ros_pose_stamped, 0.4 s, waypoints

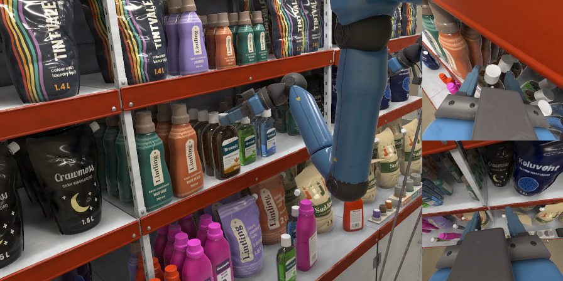R 546 -209 569, 72 35 -60, 44 -90 0, 57. L 457 406 540, 46 79 -40, 87 -50 0, 58. Base. Camera -627 782 810, 92 -27 -28, -31 -95 -8
right_pose: {position: {x: 0.5462, y: -0.2094, z: 0.5687}, orientation: {x: -0.872, y: -0.204, z: -0.434, w: 0.101}}
right_gripper: {position: 0.0566}
left_pose: {position: {x: 0.4572, y: 0.4062, z: 0.5400}, orientation: {x: -0.725, y: -0.419, z: -0.474, w: 0.272}}
left_gripper: {position: 0.0583}
base: {forward: 0.0000, left: 0.0000, turn_left: 0.000}

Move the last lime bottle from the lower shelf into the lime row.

right_pose: {position: {x: 0.5459, y: -0.2094, z: 0.5690}, orientation: {x: -0.871, y: -0.204, z: -0.434, w: 0.100}}
left_pose: {position: {x: 0.4490, y: 0.3929, z: 0.5408}, orientation: {x: -0.725, y: -0.419, z: -0.473, w: 0.272}}
left_gripper: {position: 0.0553}
base: {forward: 0.0001, left: 0.0000, turn_left: 0.000}
